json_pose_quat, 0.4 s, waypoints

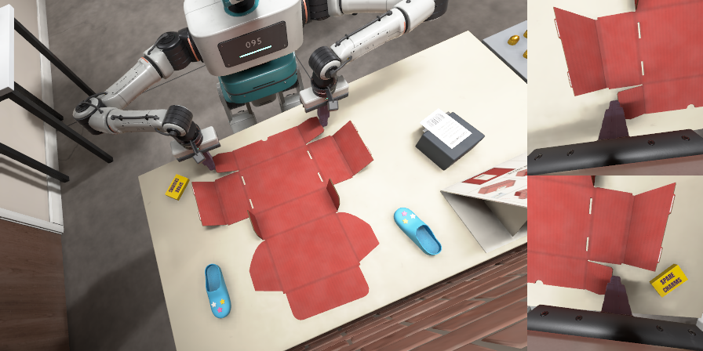R 373 -250 863, 0 -1 -100, 5 -100 1, 0. L 350 142 863, 0 1 -100, 6 -100 -1, 0. Base. Camera 846 -60 1673, -42 -4 -91, 27 95 -17
{"right": {"position": [0.373, -0.250, 0.863], "rotation": [0.006, 1.000, 0.027, 0.000], "gripper": 0.000}, "left": {"position": [0.350, 0.142, 0.863], "rotation": [0.005, -1.000, -0.028, 0.001], "gripper": 0.000}, "base": [0.000, 0.000, 0.000]}

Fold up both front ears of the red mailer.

{"right": {"position": [0.369, -0.191, 0.895], "rotation": [0.001, 1.000, 0.027, 0.000]}, "left": {"position": [0.354, 0.083, 0.894], "rotation": [0.000, -1.000, -0.028, 0.000]}}
